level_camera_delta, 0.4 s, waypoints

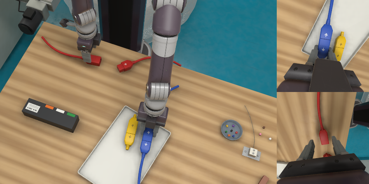R -125 1091 704, 1 100 -1, 22 1 98, 59. L 98 1113 399, -5 96 -26, -98 1 22, 33. Camera 1163, 5 90 44, 100 -5 0

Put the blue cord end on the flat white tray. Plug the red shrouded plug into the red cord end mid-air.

R500501500500500500500 L503504499500500500490
